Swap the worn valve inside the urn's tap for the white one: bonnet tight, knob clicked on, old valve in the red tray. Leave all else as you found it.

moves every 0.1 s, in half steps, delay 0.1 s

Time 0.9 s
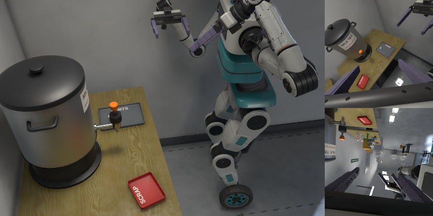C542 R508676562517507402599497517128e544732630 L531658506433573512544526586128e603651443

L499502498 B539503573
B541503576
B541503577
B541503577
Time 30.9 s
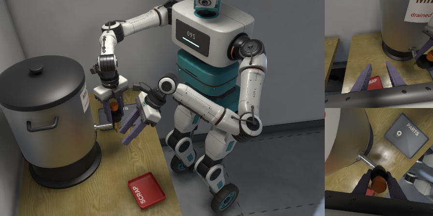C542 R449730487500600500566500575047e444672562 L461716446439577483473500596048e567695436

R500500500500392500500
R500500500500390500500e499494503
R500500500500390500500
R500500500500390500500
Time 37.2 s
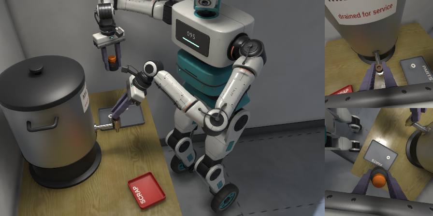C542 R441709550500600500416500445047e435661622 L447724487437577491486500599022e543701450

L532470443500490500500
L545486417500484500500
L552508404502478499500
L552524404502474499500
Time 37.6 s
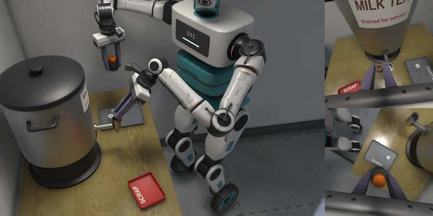C542 R441709550500600500416500445047e435661622 L453717476438577486479500598022e549698444

L551538407500474500500
L548548408497474499500
L546556414497474499500
L543564417500476500500
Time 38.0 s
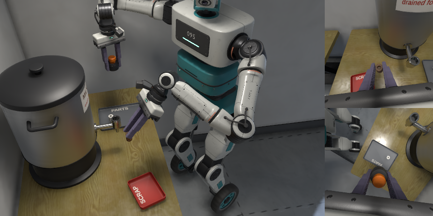C542 R441709550500600500416500445047e435661622 L464725455442577475461500592022e565701439

L542572425500478500500
L539578431500480500500
L533586441500484500500
L527590451500488500500
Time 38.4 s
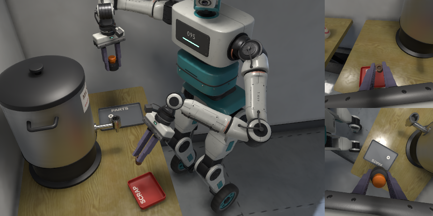C542 R441709550500600500416500445047e435661622 L474740438447577466446500584022e579705439

L520582465
L515566477498496501500
L508538489
hold
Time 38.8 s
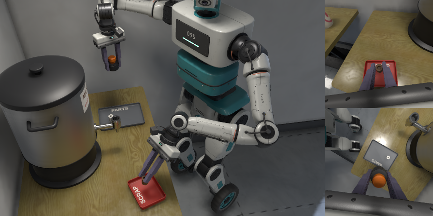C542 R441709550500600500416500445047e435661622 L478758430449577463441500581022e587709441

hold
hold
L498500501
L498502501
L498514501
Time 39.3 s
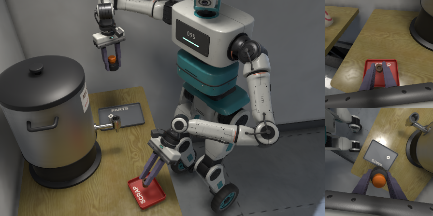C542 R441709550500600500416500445047e435661622 L479759430449577462440500580022e587709442

L500528500
L500536500
L500536500
L500530500
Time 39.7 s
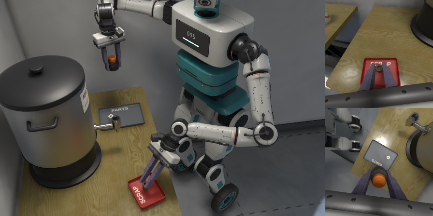C542 R441709550500600500416500445047e435661622 L478766430449577462441500580022e587711443

L500522500500500500526
L500512500
hold
L501504502
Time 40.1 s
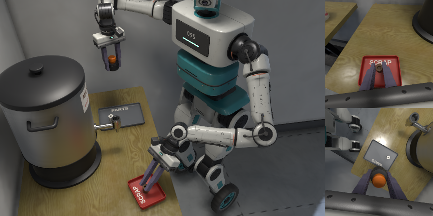C542 R441709550500600500416500445047e435661622 L478769430449577462440500580032e587713444

hold
hold
hold
hold
L502480508500502500500
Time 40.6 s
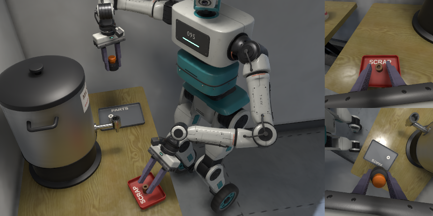C542 R441709550500600500416500445047e435661622 L478770430449577462440500580048e587713444

L506462524500504500500
L504458556500512500500e503486492
L496462589500520500500e496494496
L484470609500528500500e483504502
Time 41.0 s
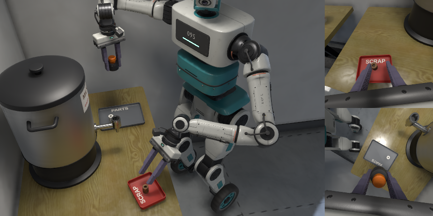C542 R441709550500600500416500445047e435661622 L479762439446577466446500584048e588711443

L473478615500532500500e472512507
L464486615501534502500e461516511
L458490616501536502500e453516513
L456492617501536502500
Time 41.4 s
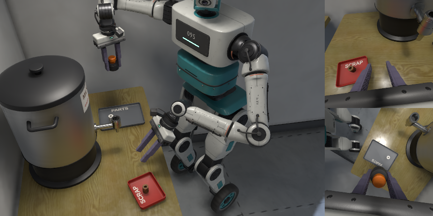C542 R441709550500600500416500445047e435661622 L472758464439577479468500595048e582713444

L452494614501536502500
L452498612501536502500
L449498611501534502500
L445502609500532500500
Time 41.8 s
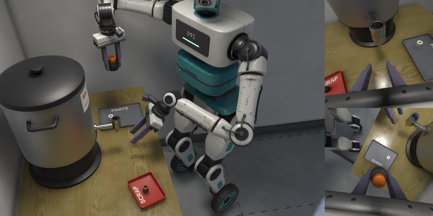C542 R441709550500600500416500445047e435661622 L462757489435576497494500600048e569717449

L443502608500530500500e423502534
L442502606501528502500e425500538
L440504602501526502500e427500546
L436508600501522502500e427498555
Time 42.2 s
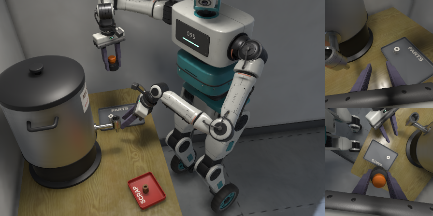C542 R441709550500600500416500445047e435661622 L451757509435576509514500599048e553718457

L434508594501518502500
L439506578501512502500
L448506558501508502500
L471504531
